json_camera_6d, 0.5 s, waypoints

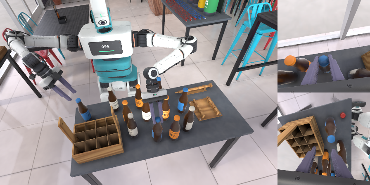R -387 15 905, 48 65 59, 16 -73 66, 48. L 103 152 847, 17 96 21, -98 19 -8, 29. Base. Camera 936, -7 -68 -73
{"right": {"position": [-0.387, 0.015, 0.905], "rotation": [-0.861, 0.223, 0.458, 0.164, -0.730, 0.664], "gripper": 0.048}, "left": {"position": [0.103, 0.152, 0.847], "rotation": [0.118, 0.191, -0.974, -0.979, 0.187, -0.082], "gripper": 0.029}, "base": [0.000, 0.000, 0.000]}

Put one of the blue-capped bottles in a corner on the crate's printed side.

{"right": {"position": [-0.378, 0.020, 0.943], "rotation": [-0.788, 0.371, 0.492, 0.077, -0.733, 0.676], "gripper": 0.049}, "left": {"position": [0.079, 0.084, 0.813], "rotation": [0.119, 0.191, -0.974, -0.979, 0.187, -0.083], "gripper": 0.000}, "base": [0.000, 0.000, 0.000]}
